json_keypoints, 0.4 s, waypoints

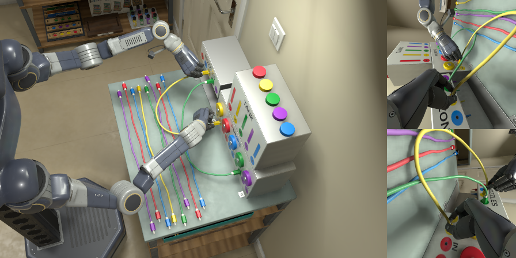R 709 30 907, 71 0 -71, 1 100 0, 0, tips 16 38 124, 17 56 125, 6 45 63, -10 43 56, -22 41 51. L 709 212 1013, 69 -1 -73, 1 100 0, 0, tips 13 -39 124, 18 -54 126, 7 -45 63, -10 -43 56, -22 -42 51. Base. Camera 330 -654 2194, 20 46 -87, 95 -30 6
{"right": {"points": [623.8, 29.9, 991.9, 708.6, 19.5, 907.0, 708.7, 39.5, 907.1], "thumb": [16.1, 38.2, 124.0], "index": [17.1, 55.9, 125.2], "middle": [6.4, 44.9, 63.1], "ring": [-10.0, 43.0, 56.0], "little": [-21.7, 41.4, 51.3]}, "left": {"points": [626.9, 213.4, 1100.3, 709.6, 222.2, 1013.1, 709.3, 202.2, 1013.1], "thumb": [13.3, -38.5, 124.3], "index": [17.5, -53.8, 125.9], "middle": [6.8, -45.3, 63.1], "ring": [-10.5, -42.9, 56.0], "little": [-21.8, -41.8, 51.2]}, "base": [0.0, 0.0, 0.000]}

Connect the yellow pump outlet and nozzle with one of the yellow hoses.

{"right": {"points": [645.6, 24.1, 990.6, 731.1, 13.1, 906.6, 731.5, 33.1, 906.7], "thumb": [18.6, 67.5, 110.1], "index": [21.6, 27.6, 110.3], "middle": [6.4, 45.0, 63.1], "ring": [-10.1, 43.2, 55.8], "little": [-21.0, 40.7, 52.1]}, "left": {"points": [649.9, 213.7, 1097.9, 733.6, 222.9, 1011.8, 733.4, 202.9, 1011.8], "thumb": [18.8, -69.8, 109.6], "index": [22.5, -22.8, 109.1], "ring": [-10.7, -43.2, 55.8], "little": [-21.4, -41.7, 51.1]}, "base": [-0.6, 0.0, 0.000]}
